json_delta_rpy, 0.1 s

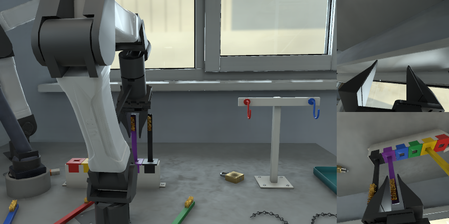R 213 -157 136, 29 34 -90, -71 70 4, 23. L 310 292 292, 52 -2 -85, -8 99 -7, 75. Camera -196 -756 308, 65 74 -16, 75 -66 -1

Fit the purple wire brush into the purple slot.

{"right": {"position": {"x": -3.9, "y": -3.7, "z": 1.7}, "rotation": {"roll": -0.2, "pitch": 0.0, "yaw": 0.0}, "grip": 0.37}}
